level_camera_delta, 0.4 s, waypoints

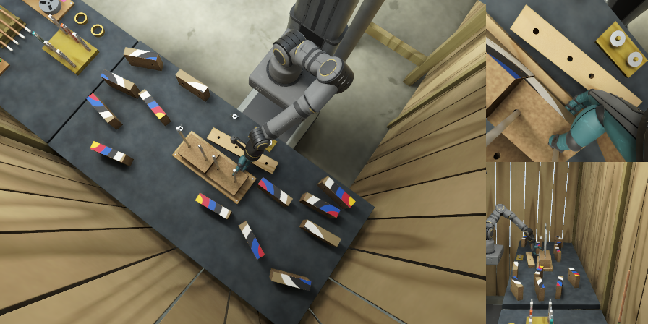R -17 1234 200, -55 47 -69, 32 88 35, 43, tips 13 11 105, 18 66 106, 4 66 105. Base. Camera 1296, 0 98 19, 100 0 0

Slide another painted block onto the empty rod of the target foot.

R506500512504500499513t500495500i500506499m500507500 B500500500
